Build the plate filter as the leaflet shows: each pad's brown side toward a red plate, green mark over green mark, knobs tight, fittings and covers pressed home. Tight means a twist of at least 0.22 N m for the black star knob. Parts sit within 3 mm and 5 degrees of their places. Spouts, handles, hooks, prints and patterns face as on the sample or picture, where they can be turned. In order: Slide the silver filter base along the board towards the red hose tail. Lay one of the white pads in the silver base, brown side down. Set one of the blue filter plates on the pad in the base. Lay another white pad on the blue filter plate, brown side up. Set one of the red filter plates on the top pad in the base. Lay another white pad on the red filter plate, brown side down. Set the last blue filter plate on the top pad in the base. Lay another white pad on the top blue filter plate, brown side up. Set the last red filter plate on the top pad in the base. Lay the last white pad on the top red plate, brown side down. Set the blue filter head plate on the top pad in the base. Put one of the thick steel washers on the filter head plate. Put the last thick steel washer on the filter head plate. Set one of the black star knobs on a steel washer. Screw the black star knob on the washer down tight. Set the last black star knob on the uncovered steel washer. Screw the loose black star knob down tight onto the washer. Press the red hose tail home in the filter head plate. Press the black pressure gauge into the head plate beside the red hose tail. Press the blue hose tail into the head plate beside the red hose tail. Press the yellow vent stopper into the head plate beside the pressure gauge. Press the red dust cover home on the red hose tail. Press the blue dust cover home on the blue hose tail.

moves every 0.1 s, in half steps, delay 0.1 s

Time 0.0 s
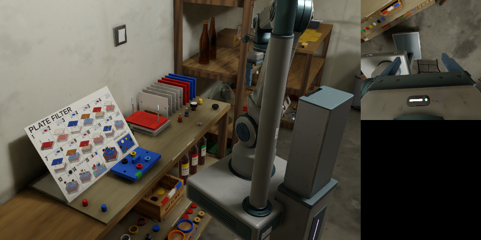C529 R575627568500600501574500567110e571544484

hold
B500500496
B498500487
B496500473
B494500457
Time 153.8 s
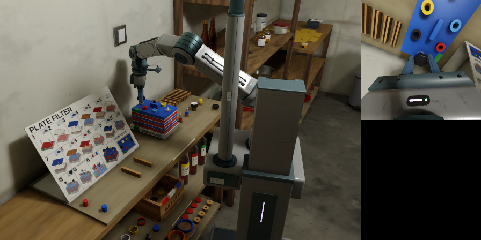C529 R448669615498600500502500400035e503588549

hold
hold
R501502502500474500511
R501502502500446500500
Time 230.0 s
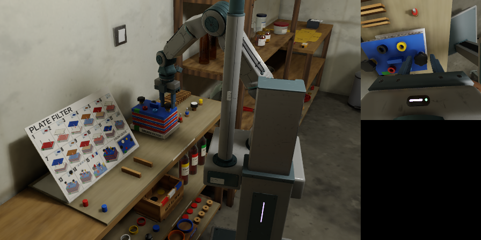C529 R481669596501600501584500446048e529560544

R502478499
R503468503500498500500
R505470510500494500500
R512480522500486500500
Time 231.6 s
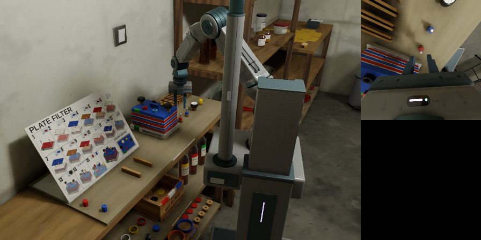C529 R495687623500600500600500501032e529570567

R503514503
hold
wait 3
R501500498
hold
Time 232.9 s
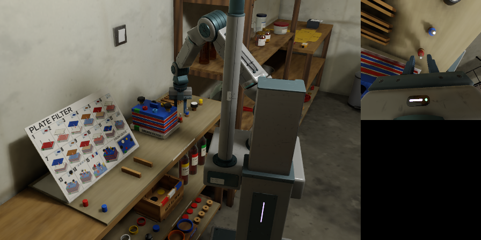C529 R495693624499600501600501502032e527573570

R501544498499500502500
R501536498
R502522501
R500508500
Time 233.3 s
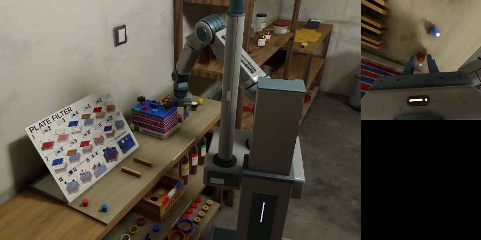C529 R495701623499600500600501502032e525577573

hold
R500498500500500500468
hold
hold
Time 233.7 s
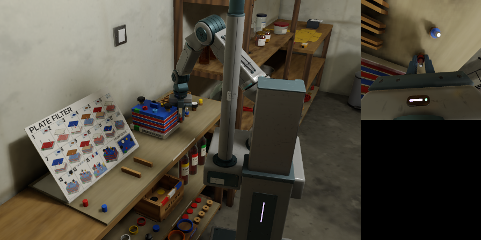C529 R495701623499600500600501502017e525577573

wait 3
R500484500
R500464500
R496432499
R491406495500498500500
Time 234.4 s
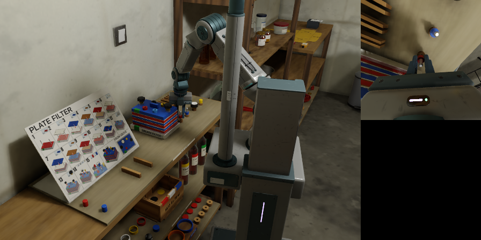C529 R495694623499600500600501502017e527573570

R486388492e524452451
R480382488498496499500
R464388481498494499500
R447400474500490500500
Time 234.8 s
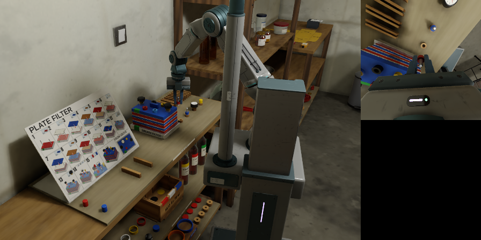C529 R491672621498600500600502504017e532564561

R426424462500486500500
R406450450500484500500
R395480445500482500500
R394500443500480500500
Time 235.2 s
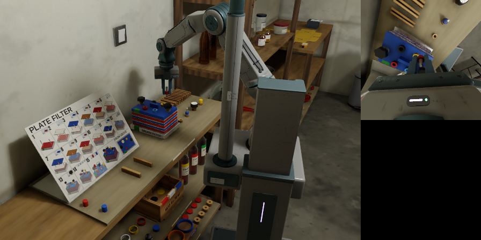C529 R474660612499600500599501515017e529563555

R401516447500480500500
R411526454500484500500
R437530467500490500500
R462524479499494502500
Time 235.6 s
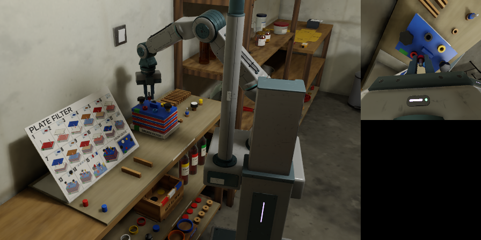C529 R456664602500600500597500526017e520570554

R486514492499496502500
hold
hold
hold
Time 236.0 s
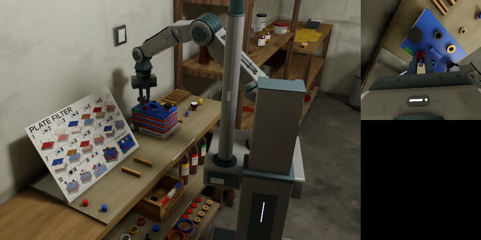C529 R454666601499600500596501527017e519571554

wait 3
R498506499
R499514498
R499520498
R501520498
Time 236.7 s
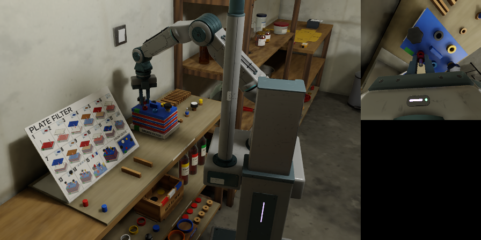C529 R454668601499600500596501527017e518572554

R501518498
R500514500
R500508500
hold
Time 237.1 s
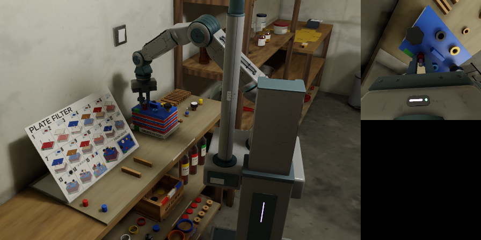C529 R454671601499600500596501527017e517573555

hold
R500508500
R500514500
R500520500
R500526500e488510497
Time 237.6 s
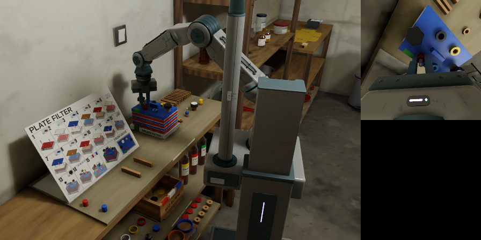C529 R454671601498600500596502527017e517573555

R500528500
hold
hold
R502520501
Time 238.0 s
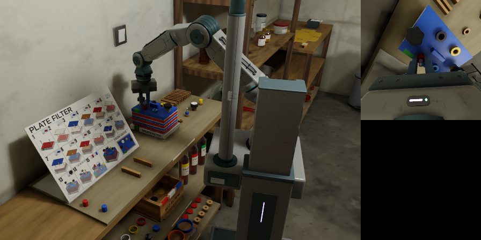C529 R454672601498600500596502527017e517574554

R502512501
R500506500
R500502500500502500515
hold
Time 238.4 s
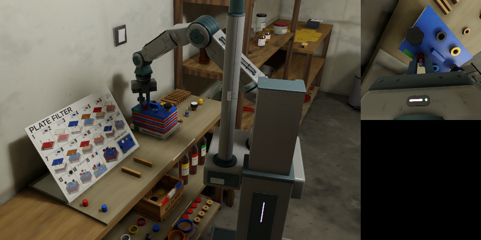C529 R454672601499600500596501527032e517573554

R500500500500500500500
hold
R500496500
R500484500
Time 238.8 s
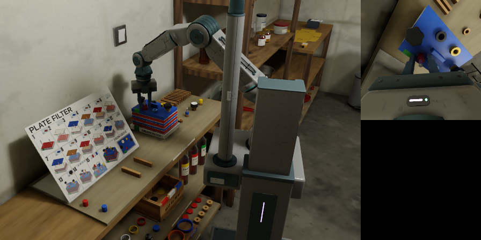C529 R454672601499600500596501527032e517573554

R500468500
R502446501
R504436501
R515446513500496500500
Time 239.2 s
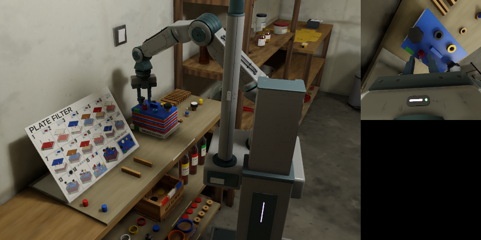C529 R454663601498600500596502527032e520570553

R532464528500492500500
R556482551500486500500
R576490569500482500500
R588502579500478500500
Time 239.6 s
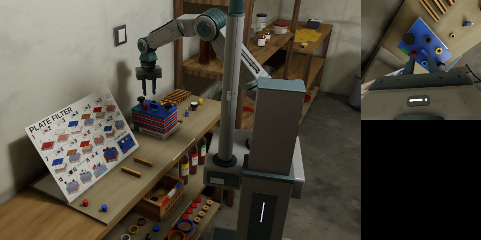C529 R464658610498600500594502535032e526566556

R589512582500478500500
R590522580501478498500
R588528579501478498521
R586534577500478500500e521510543
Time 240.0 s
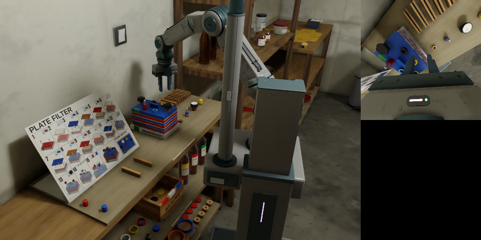C529 R481661626499600500587501549044e533566565

R584540576500478500500e520514547
R583546574500480500500
R581552573500480500500
R578562570500482500500
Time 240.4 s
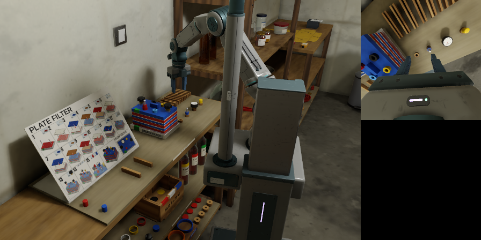C529 R498670642499600500579501561053e537569576

R571570564500482500500
R563576555501484498500
R555576549502486499500
R538560534502490501500
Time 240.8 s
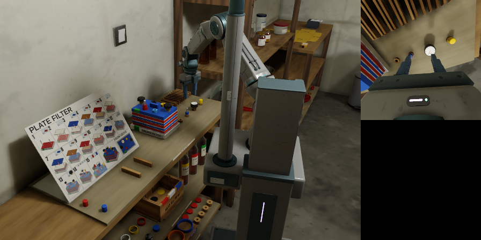C529 R510685654499600500572501570053e540577587

R523540521
R510518509
hold
hold
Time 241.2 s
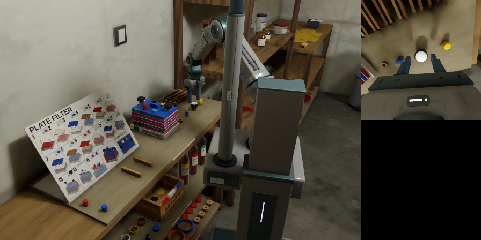C529 R513690657499600500570501571053e541580591

hold
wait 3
R502514499
R502528499
R505536497502500501500
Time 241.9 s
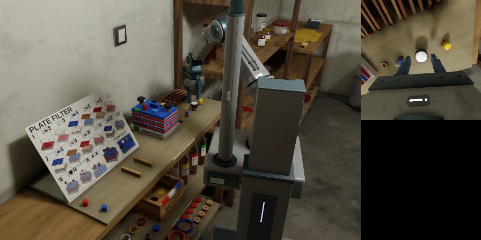C529 R514692656499600500570501571053e541581592

R502532499
R502520499
hold
hold
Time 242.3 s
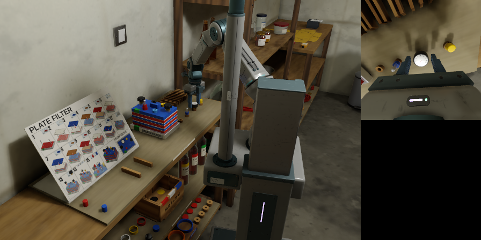C529 R514697656499600501570500571053e540583593

R501500498500500500460
R500500500500500500460
R500500500500500500460
R500500500500500500490
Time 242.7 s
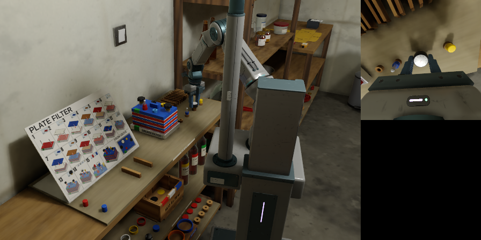C529 R514697656499600501570500571038e540583593

R500500500500500500490
R500500500500500500490
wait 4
R500486500
R500470500
R495452496499504502500
R486444490499512502500
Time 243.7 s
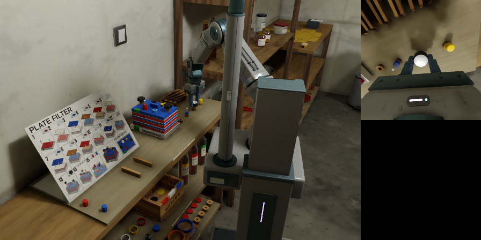C529 R514694656499600501570500571038e541580591

R474436480500522500500e486468461
R466434474500530500500e478468452
R457436469500536500500e478472452
R455444467500538500500
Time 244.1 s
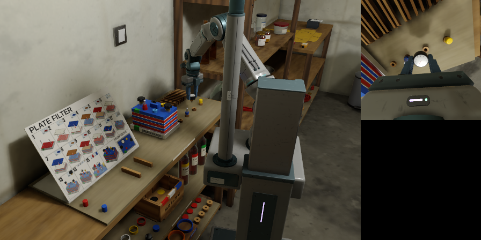C529 R509681652498600501581501559038e538574583

R455454467500540500500
R456462465500540500500
R456472465498540499500
R455476467498540499500
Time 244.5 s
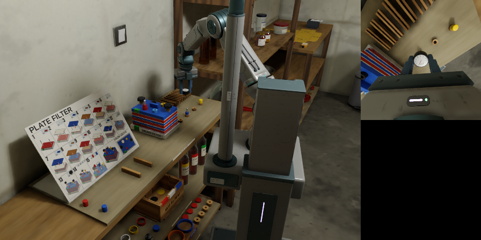C529 R500672645498600501594501535038e534571575

R455480467500540500500
R455482467500540500500
R454484464500540500500
R454484466500540500500
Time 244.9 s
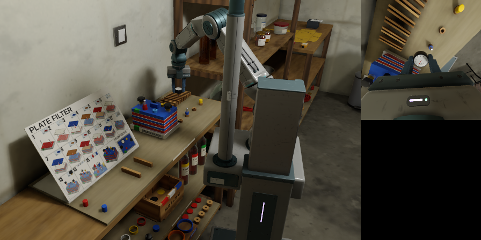C529 R491668638499600501600501508038e530570569

R454484466500538500500
R454482466499538502500
R454484464499540502500
R456484465500540500500
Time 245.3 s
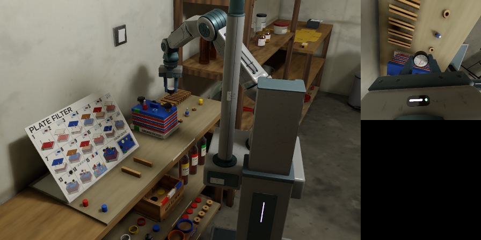C529 R482665631499600501598501481038e526570563

R456488465500540500500
R455490467500540500500
R455494467500540500500
R455494467500538500500
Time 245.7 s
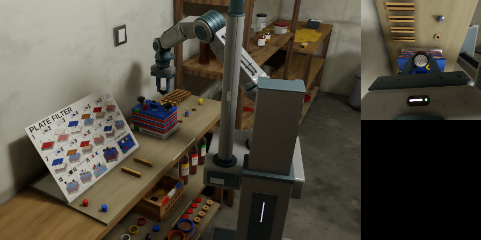C529 R473663624499600501589501454038e521571558

R457498467499536502500
R463502471499534502500
R473504480500526500500
R483502487500516500500
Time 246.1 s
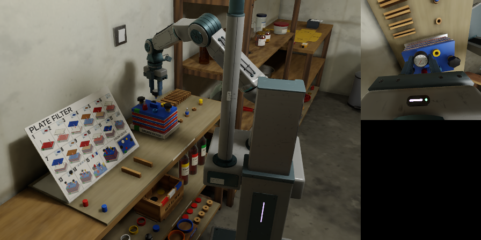C529 R465663618499600501577501436038e518573555

R491500493
R499500498500502500500e494502492
hold
hold
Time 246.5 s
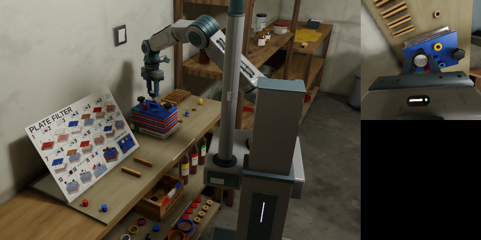C529 R463663616499600501572501430038e516574553

hold
hold
hold
R500506500
R500512500
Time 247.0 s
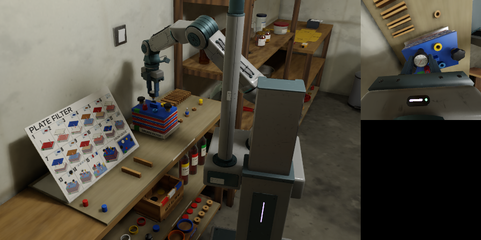C529 R463664616499600501572501430038e516574553

R500520500
R500520500
R502518501
R502512501
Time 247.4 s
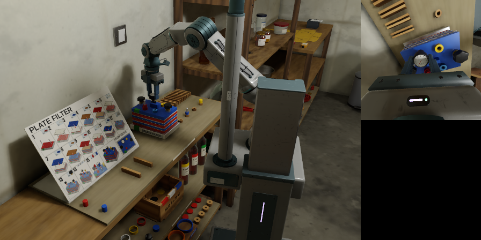C529 R463668616499600501572501430038e515575553

R502508501
hold
hold
R500508500501500498500
R500514500
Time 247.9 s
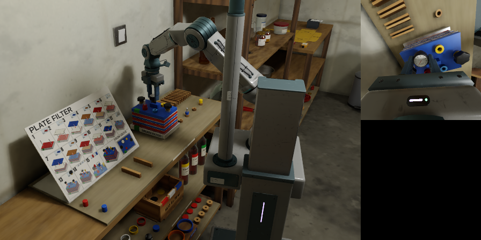C529 R463668616499600501572501430038e515575554

R500520500
R500526500
R500528500
hold
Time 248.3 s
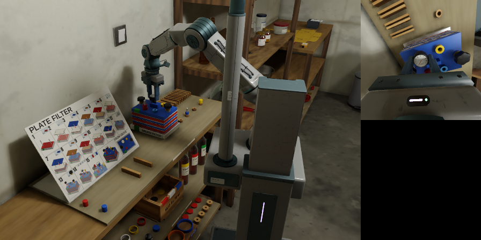C529 R463668617499600501572501430038e514576554

hold
R500520500
R500512500
R500506500
R501502498500500500515
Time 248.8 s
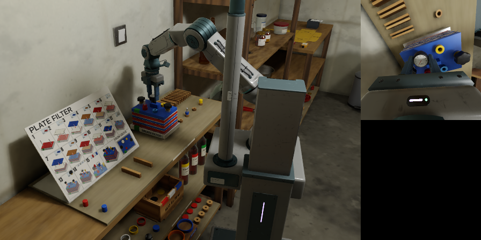C529 R463668617500600501572501430038e514576554

hold
R500500500
hold
R501496502
